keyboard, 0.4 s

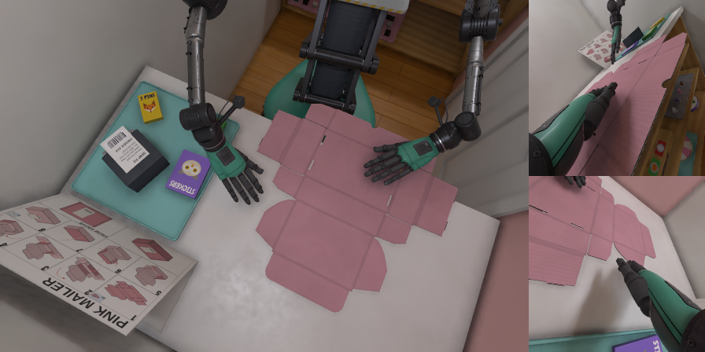R -87 872 282, -7 99 9, 64 11 -76, 29, tips 56 104 74, 26 143 96, 4 153 102, -18 145 98, -39 121 88. L 352 921 307, -34 93 -16, 85 37 36, 29, tips 55 -104 74, 27 -142 99, 4 -153 102, -18 -145 97, -39 -121 88. Base. Camera 1696, -1 96 29, 100 1 0

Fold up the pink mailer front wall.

R> d1 f4 s3 L> a2 f25 s3 k3 j3
